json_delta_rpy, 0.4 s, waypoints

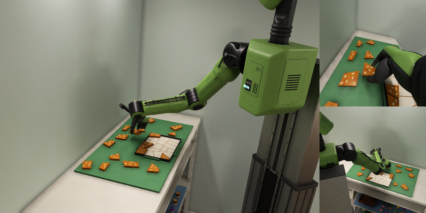R 342 -578 916, 16 -31 -94, -81 -58 5, 21, tips 15 21 125, 15 71 126, 6 43 68, -10 41 60. Base. Camera 819 804 1618, -38 -85 -36, -92 38 7

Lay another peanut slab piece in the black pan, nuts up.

{"arm": {"position": {"x": -0.8, "y": -1.1, "z": 0.0}, "grip": 0.06, "thumb": {"thumb_x": 0.3, "thumb_y": 6.3, "thumb_z": -0.8}, "index": {"index_x": 1.2, "index_y": -5.7, "index_z": -0.8}, "middle": {"middle_x": -0.1, "middle_y": 0.0, "middle_z": -0.1}, "ring": {"ring_x": 0.0, "ring_y": -0.2, "ring_z": 0.7}}, "base": {"forward": 0.0, "left": 0.0, "turn_left": -7.8}}
